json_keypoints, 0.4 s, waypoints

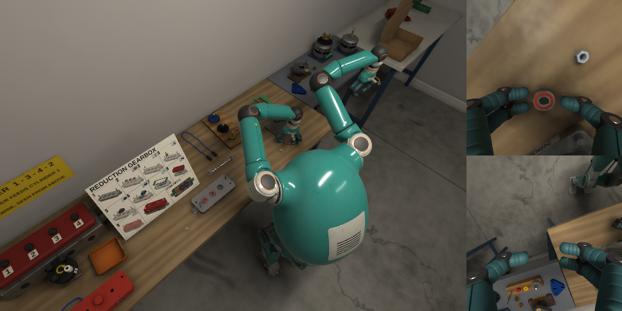R 360 -499 258, 0 0 -100, 0 100 0, 42, tips 0 -30 130, 12 29 131, -12 29 131. L 392 -138 -1, 0 0 -100, 46 89 0, 42, tips 0 30 129, 12 -29 130, -12 -28 130. Base. Camera -327 580 1195, 52 -27 -81, -44 -90 2
{"right": {"points": [359.7, -499.1, 377.6, 359.8, -530.3, 257.6, 359.8, -468.1, 257.6], "thumb": [0.0, -30.4, 129.5], "index": [11.5, 28.9, 130.6], "middle": [-11.5, 28.9, 130.6]}, "left": {"points": [392.4, -137.8, 119.3, 406.3, -110.5, -0.8, 378.1, -165.3, -0.7], "thumb": [0.0, 30.3, 129.3], "index": [11.5, -28.6, 130.2], "middle": [-11.5, -28.3, 130.1]}, "base": [0.0, 0.0, 0.000]}

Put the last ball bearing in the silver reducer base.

{"right": {"points": [360.0, -499.3, 377.4, 360.0, -530.4, 257.4, 360.0, -468.2, 257.4], "thumb": [0.0, -30.5, 129.7], "index": [11.5, 28.7, 130.7], "middle": [-11.5, 28.7, 130.7]}, "left": {"points": [392.6, -137.6, 118.0, 403.9, -115.3, -2.0, 380.9, -159.8, -2.0], "thumb": [0.0, 24.8, 129.3], "index": [11.5, -22.3, 130.1], "middle": [-11.5, -22.4, 130.1]}, "base": [0.0, 0.1, 0.000]}
